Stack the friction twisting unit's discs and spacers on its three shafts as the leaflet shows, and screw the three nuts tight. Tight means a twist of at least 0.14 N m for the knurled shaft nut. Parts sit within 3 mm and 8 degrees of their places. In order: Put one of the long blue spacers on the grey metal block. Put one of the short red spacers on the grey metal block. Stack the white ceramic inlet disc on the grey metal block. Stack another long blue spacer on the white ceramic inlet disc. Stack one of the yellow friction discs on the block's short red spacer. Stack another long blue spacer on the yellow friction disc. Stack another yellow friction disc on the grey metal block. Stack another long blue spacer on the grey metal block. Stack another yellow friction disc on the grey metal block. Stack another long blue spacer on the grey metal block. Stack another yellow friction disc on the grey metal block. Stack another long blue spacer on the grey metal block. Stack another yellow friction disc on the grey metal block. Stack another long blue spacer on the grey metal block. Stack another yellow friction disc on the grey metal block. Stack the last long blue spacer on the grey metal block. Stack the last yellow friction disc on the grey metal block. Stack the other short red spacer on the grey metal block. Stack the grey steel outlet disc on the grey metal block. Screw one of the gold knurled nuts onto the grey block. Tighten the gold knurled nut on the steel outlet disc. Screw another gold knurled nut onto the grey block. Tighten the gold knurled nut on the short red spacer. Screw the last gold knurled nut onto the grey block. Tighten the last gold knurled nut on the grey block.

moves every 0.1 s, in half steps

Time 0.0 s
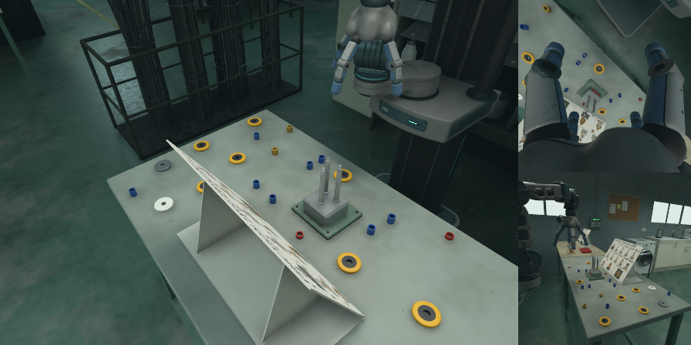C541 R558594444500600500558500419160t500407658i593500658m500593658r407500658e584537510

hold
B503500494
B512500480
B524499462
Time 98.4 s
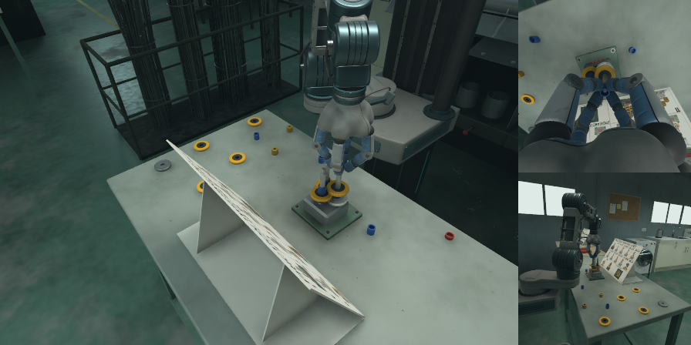C541 R538622398500600500461500408014t500484657i517500657m500517657r483500657e540541468

R500544500i496501498m500495497r504501498
R500552500t500505498i493501497m500492496r507501497
R500548502t500506497i492502496r507502496
R500536502i492502496m500492496r507502496
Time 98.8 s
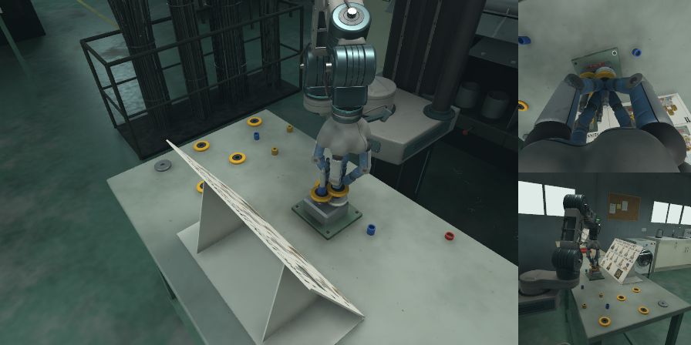C541 R538631398500600500461500408013t500484657i516500657m500517657r483500657e540542466

Rt500506497i492502496m500491496r508502496
R500504500t500507497i491502496m500490495r509502496
Rt500505498i493502497m500492497r506502498
Ri493502497r506502498
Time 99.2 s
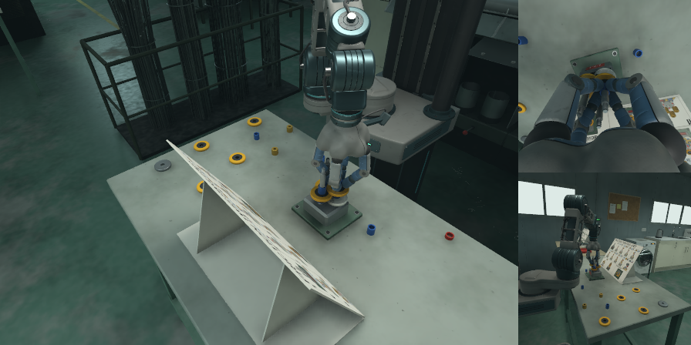C541 R538633398500600500461500408013t500484657i516500657m500517657r483500657e539542465

Rt500504498i495501498m500494497r505501498
R500498500t500501499i498500499m500498499r502500499
Rt500499500i501500500m500501500r499500500
R500496500t500497500i503500500m500503500r497500500
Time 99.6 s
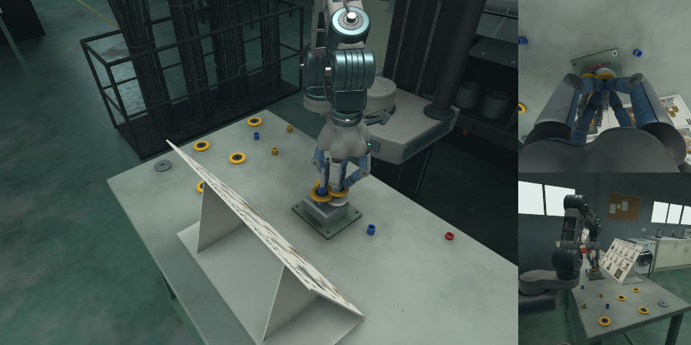C541 R538633398500600500461500408015t500483657i517500657m500518657r482500657e539542465

R500488500t500495500i505500500m500505500r495500500
R500464500t500483500i516500500m500517500r483500500
R498438502t500475500i524500500m500524500r476500500
R491420509m500519500r481500500
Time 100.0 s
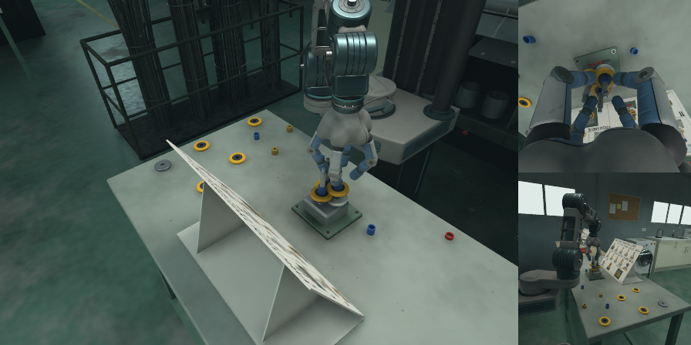C541 R538624398500600500461500408055t500462658i536500658m500537658r464500657e540541467

R480416520t500490500r489500500
R456440541500498500500
R433474562500494500500
R420502576502492500500
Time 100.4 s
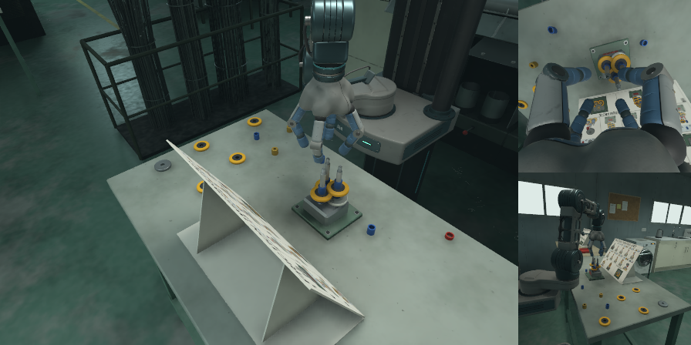C541 R527614408500600499464499407067t500457658i543500657m500543657r457500657e538539477

R420514576502492500500
R422524573502492500500
R422530573500492502500
R424534573500492502500
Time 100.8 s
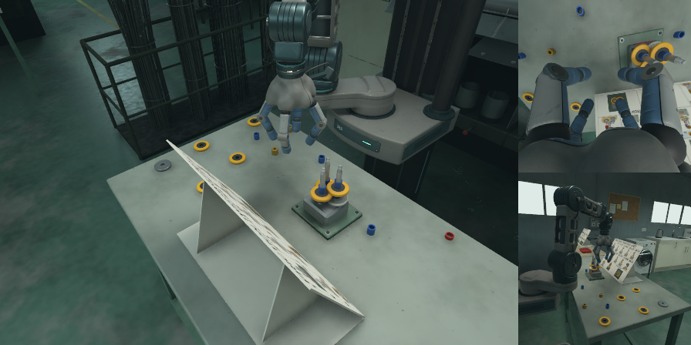C541 R511619423500600499470500405067t500457658i543500657m500543657r457500657e536539488

R426538571500494502500
R427544569500494500500
R427548569500492500500
R429550568502492502500
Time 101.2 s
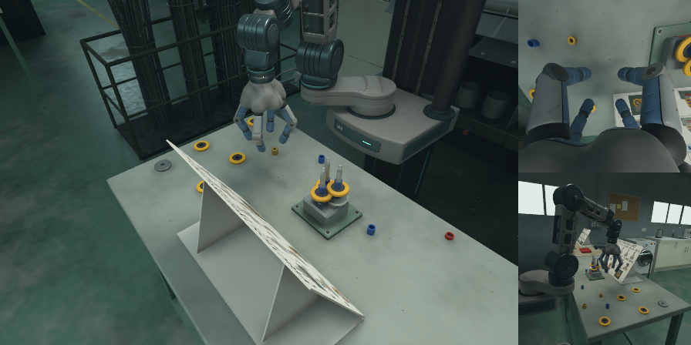C541 R496629438501600499475500403067t500457658i543500657m500543657r457500657e534539494

R431554566502492502500
R435560562500492502500
R436564560500492502500e465514508
R442568557500494502500
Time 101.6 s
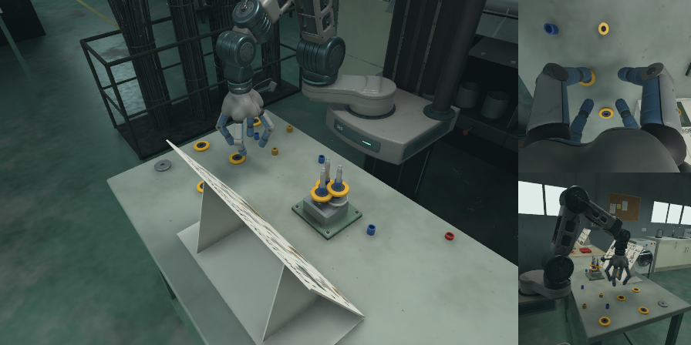C541 R482642451501600500481500402067t500457658i543500657m500543657r457500657e528541495

R449570550500496502500
R462566535
R476556519
R491532509
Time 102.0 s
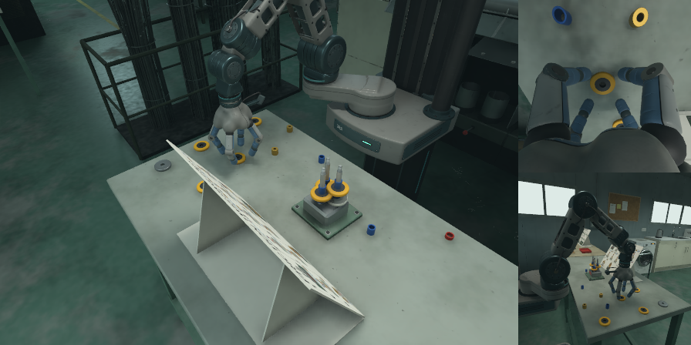C541 R475655457500600500482500402067t500457658i543500657m500543657r457500657e520545493

R498512502
hold
R500500500500498500500
hold
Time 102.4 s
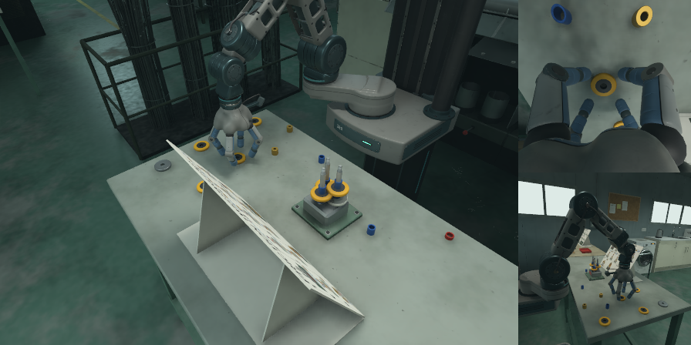C541 R475655457500600500483500401067t500457658i543500657m500543657r457500657e519545493

hold
hold
R498510500500502500500t500505500i495500500m500495500r505500500
R498520500
R498520500t500505500m500495500
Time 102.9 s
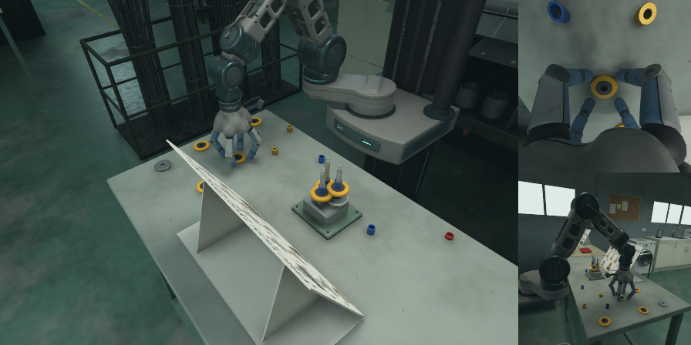C541 R474658458500600500482500402059t500461658i539500657m500539657r461500657e518546492

R500514500t500505500i496500500m500495500r504500500
R500508502t500505500i496500500m500495500r504500500
Rt500505500i496500500m500495500r504500500
Rt500505500i496500500m500495500r504500500
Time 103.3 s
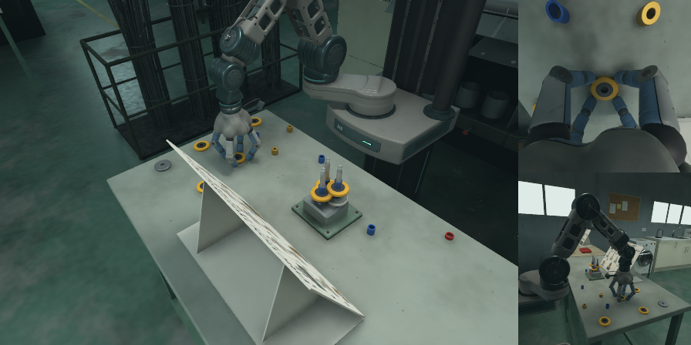C541 R474659458500600500482500402049t500466658i534500657m500534658r465500657e517546492

R500504498t500505500i496500500m500495500r504500500
Rt500500499i496500500m500501500r501500500
Rt500502499i499500499m500497499r502500499
Rt500505498i496500498m500494498r505500498
Rt500505499m500495499
R500500500i496500499
R500498500r504500499
R500494500
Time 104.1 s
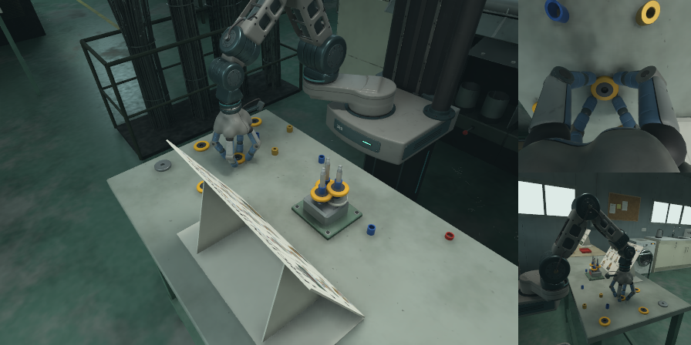C541 R474659458500600500482500402047t500467657i533500657m500534658r466500657e517546492

R500490500
R500486500
R502482500
R506468495
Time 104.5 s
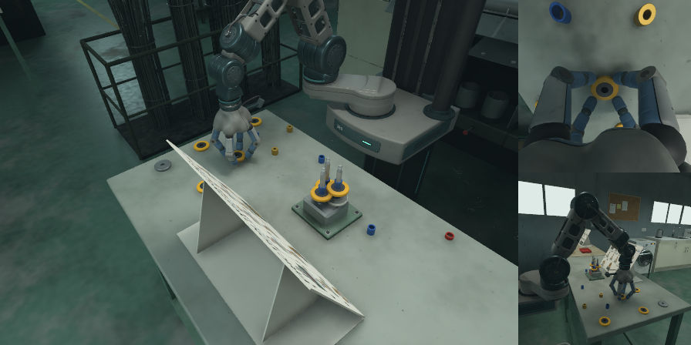C541 R475656458500600500482500402047t500467657i533500657m500534658r466500657e518545493

R513454486
R524448477500498500500
R533450470500496500500
R538454465500494498500
